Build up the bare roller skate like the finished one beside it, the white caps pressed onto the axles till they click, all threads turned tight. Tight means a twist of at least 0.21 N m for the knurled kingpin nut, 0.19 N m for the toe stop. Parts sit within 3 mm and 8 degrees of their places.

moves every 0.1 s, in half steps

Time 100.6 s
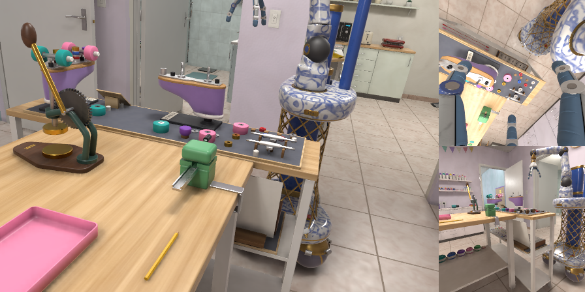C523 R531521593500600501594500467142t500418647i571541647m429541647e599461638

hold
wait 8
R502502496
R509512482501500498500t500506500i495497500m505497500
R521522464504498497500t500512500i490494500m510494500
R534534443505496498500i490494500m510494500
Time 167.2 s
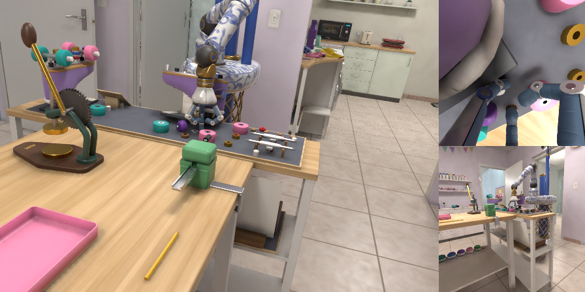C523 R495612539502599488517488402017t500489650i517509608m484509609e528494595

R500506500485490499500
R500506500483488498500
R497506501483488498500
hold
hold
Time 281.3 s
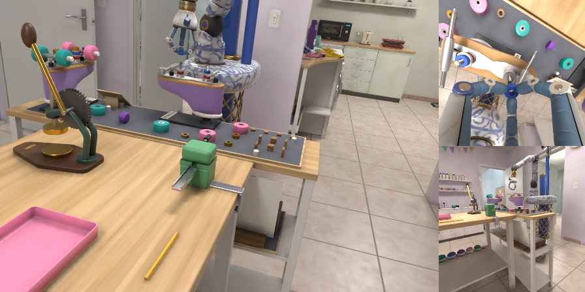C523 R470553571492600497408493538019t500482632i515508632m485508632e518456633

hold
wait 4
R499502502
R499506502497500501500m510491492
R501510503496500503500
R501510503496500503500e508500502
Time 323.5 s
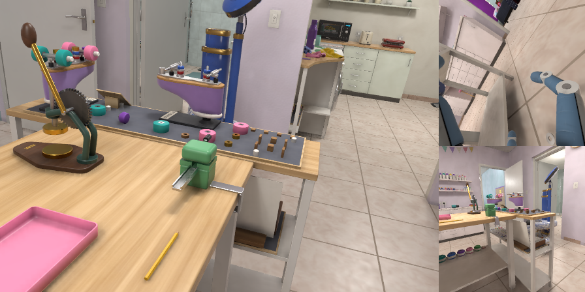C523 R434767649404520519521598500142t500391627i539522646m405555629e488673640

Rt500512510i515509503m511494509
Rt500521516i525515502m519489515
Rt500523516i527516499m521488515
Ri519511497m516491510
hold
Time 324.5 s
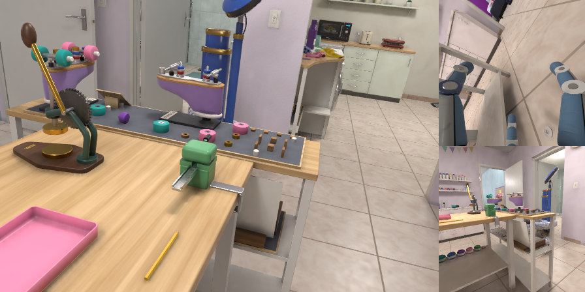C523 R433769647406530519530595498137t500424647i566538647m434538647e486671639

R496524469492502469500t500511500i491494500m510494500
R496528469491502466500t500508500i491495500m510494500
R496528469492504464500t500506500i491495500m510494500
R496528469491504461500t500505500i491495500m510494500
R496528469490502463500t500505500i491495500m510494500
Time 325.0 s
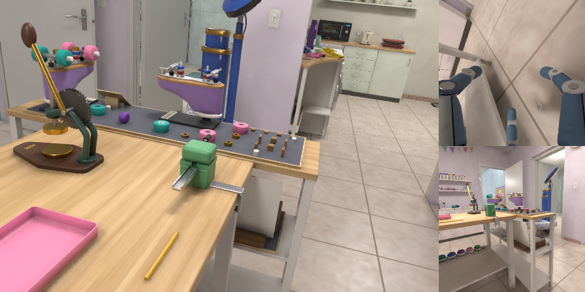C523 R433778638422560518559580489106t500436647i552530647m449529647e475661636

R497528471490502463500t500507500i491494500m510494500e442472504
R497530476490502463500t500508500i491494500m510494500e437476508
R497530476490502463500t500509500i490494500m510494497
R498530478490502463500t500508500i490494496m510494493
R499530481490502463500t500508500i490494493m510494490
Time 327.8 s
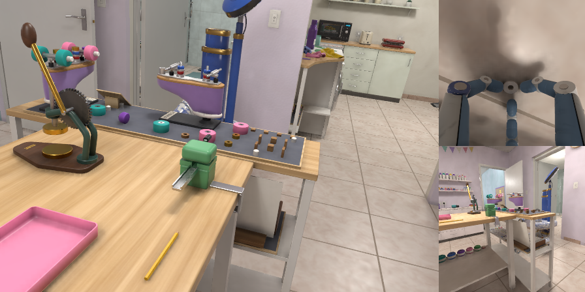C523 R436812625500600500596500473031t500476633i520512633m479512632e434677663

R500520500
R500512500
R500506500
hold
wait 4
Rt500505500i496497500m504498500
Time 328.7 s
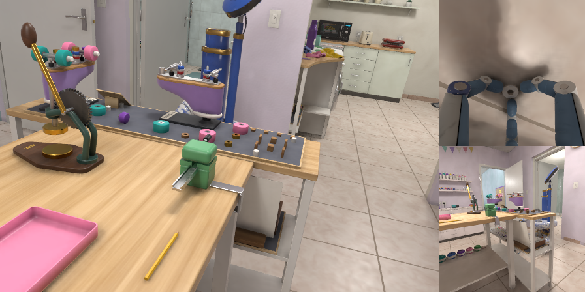C523 R436814625500600500596500473031t500476633i520512632m479512632e435680664

hold
Rt500505500m504498500
Rt500504500i496498500m504498500
Rt500499500i496498500m500499500
Rt500498500i498499500
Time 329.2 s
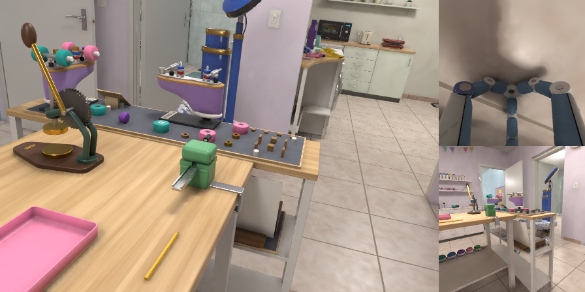C523 R436814625500600500596500473021t500481633i516509633m483510633e435680664

R500502500t500501499i498499498m503498498
Rt500504498i497498497m505497497
Rt500504498i496498497
hold
Rm505497498
hold
R500494500
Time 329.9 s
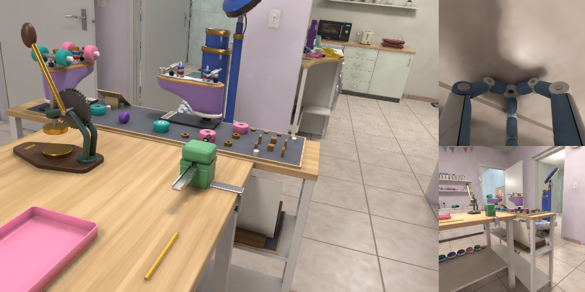C523 R436814625500600500596500473020t500481632i515509632m484509632e436680664

R501480503m505497497
R502462505t500504498i495497497m506497496
R505446512e475434483
R507434517e476420481
R505426521t500505497i494496496m507496495e482412477
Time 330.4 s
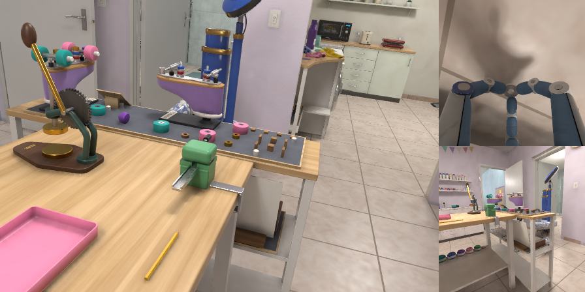C523 R437801628500600499596500473020t500481632i515508632m484509633e431665659

R505430521e486420484
R506440519
R504456513
R503472506
R503482504
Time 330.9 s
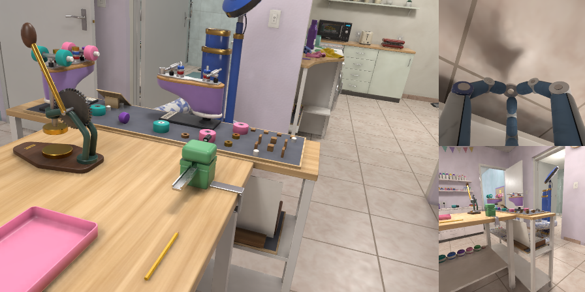C523 R438788631500600499596500473020t500481632i515508632m484509632e429649655

R503490504
R501496503
R500498500
hold
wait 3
R500498500
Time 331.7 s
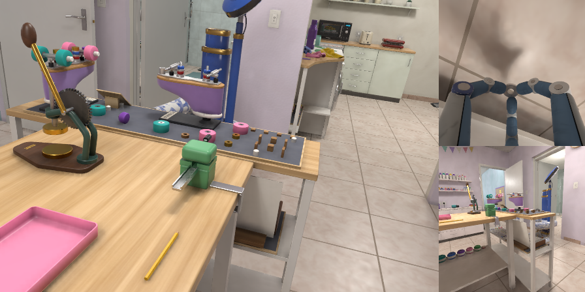C523 R438787632500600500596500473020t500481632i515508632m484509632e429647655

R500494500
R500486500e500488500
R500480500e500482500
R500476500i494497497m508496495e500478500
R500470500e500470500
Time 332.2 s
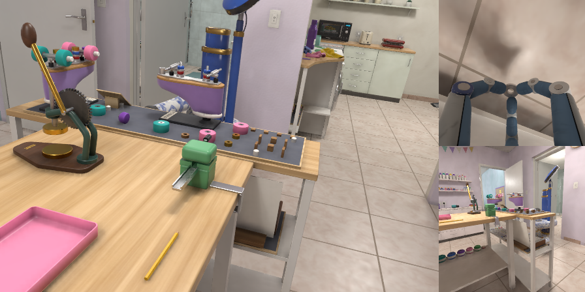C523 R438783632500600500596500473020t500481632i515508632m484509632e429643655

R500462500e500464500
R502458501e500458500
R500452500e500454500
R500450500e500450500
R499454502e500454500
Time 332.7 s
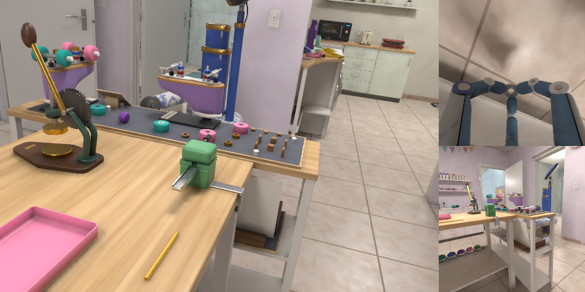C523 R438770632500600500596500473020t500481632i515509632m484509632e429630655

R500458500e500458500
R500460500e500460500
R502460501e500460500
R502458501e500460500
R500458500e499458502
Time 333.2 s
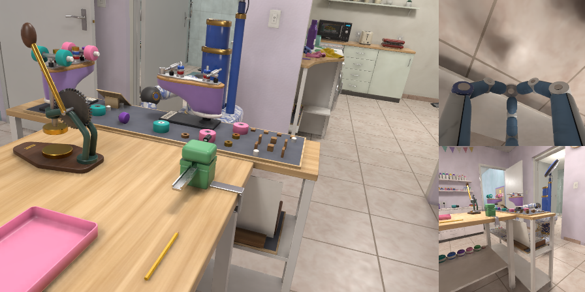C523 R438759632500600500596500473020t500481632i515509632m484509632e429619655

R500458500e500458500
R500460500e500462500
R500458500e500460500
R500456500e500456500
R500458500e500460500
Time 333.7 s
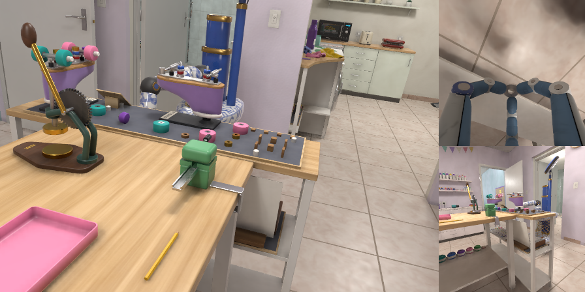C523 R438747632500600500596500473020t500481632i515509632m484509632e429607655

R500458500e500458500
R500458500e500460500
R500456500e500458500
R500454500e500456500
R500458500e500458500
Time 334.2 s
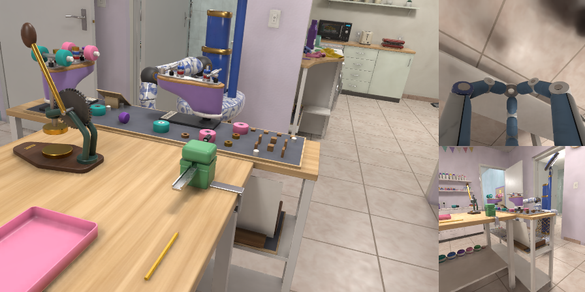C523 R438735632500600500596500473020t500481632i515509632m484509632e429595655

R500462500e500462500
R500462500e500462500
R500460500e500462500
R500458500e500460500
R500456500e500458500
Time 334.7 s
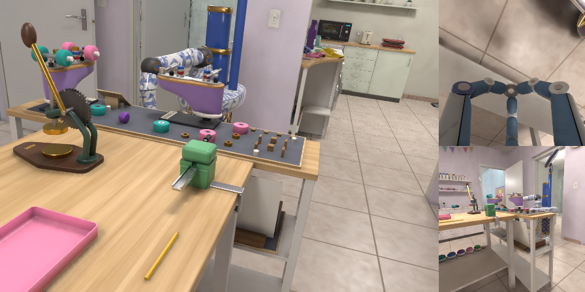C523 R438724632500600500596500473020t500481632i515509632m484509632e429584655

R500456500e500456500
R499458502e500458500
R499458502e500458500
R500458500e500460500
R500456500e500458500
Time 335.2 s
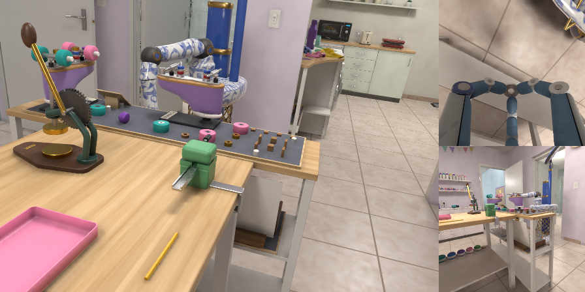C523 R438712632500600500596500473020t500481632i515509632m484509632e429572655

R500456500e500458500
R500454500e500456500
R500456500e500458500
R500456500e500458500
R502456501e500458500
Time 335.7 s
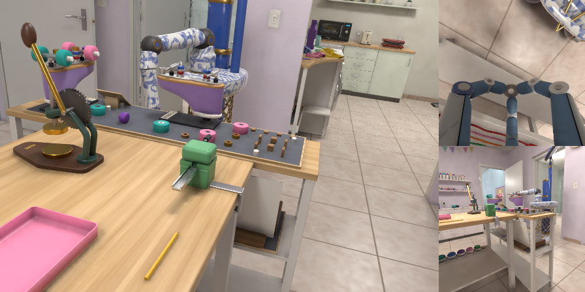C523 R438699632500600500596500473020t500481632i515509632m484509632e429559655

R502456501e500458500
R500460500e500462500
R500466500e500468500
R500472500i493496496m507496495e503472499
R500478500e503478499
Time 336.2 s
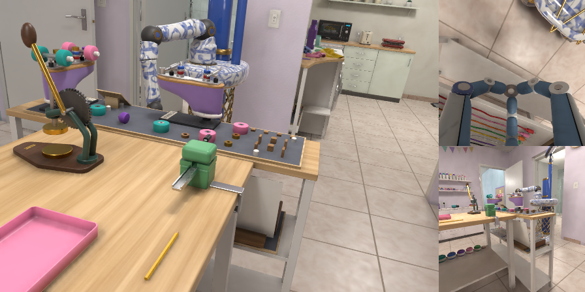C523 R438689632500600500596500473020t500481632i515509632m484509632e429549655

R500484500e500486500
R500490500e496492503
Re501496498
R498496499
hold
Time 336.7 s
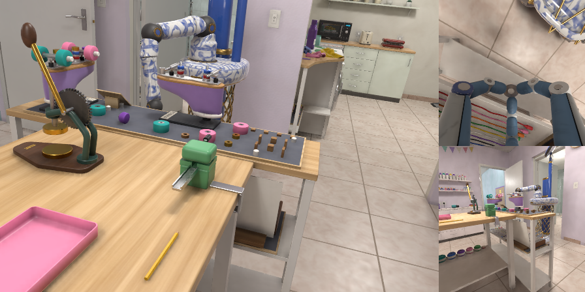C523 R438687632500600500596500473020t500481632i515509633m484509632e429547655

hold
hold
R507476495
R515450488503500499500
R524426483
R532408481e498422504
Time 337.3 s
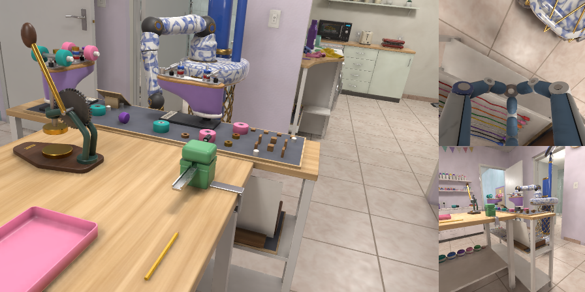C523 R441677629500600501596500473020t500481632i515509633m484509632e430538654

R537394481502500496500e496414512
R540384480e501408516
R545380483
R546380485
R546380486
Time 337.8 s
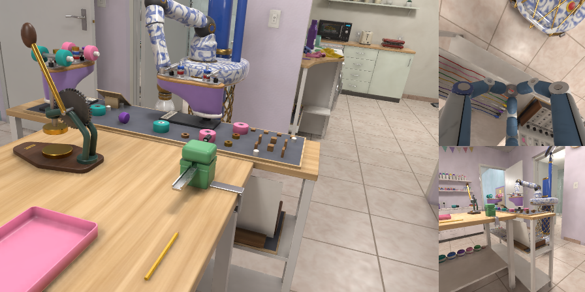C523 R452646624501600501596499473020t500481632i515509633m484509632e433512658

R547382484
R547382484499502497500e514422539
R547382484498502499500e517428541
R545382483
R547380479500500500500
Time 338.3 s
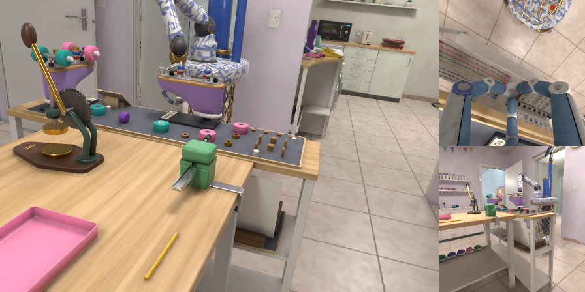C523 R465613620500600499596499472020t500481632i515509633m484509632e439489668

R547380479
R546380481500502500500
R545380478499502502500e532454534
R545380478
R544382480500502500500
